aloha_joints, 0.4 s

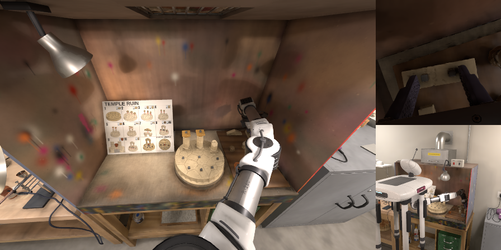R joints 47 95 -102 37 -100 84 -95, 851 -427 915, -2 -38 -93, -100 8 -1, 58. Torso joints 626. Base. Head -2 36. Camera 257 -3 1433, 80 -3 -59, -4 -100 0
[0.826, 1.663, -1.777, 0.651, -1.737, 1.473, -1.655, 0.53, 0.626, 0.000, 0.000, 0.000, -0.039, 0.636]

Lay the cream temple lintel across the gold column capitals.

[0.827, 1.663, -1.776, 0.652, -1.737, 1.473, -1.655, 0.16, 0.626, 0.000, 0.000, 0.000, -0.039, 0.636]
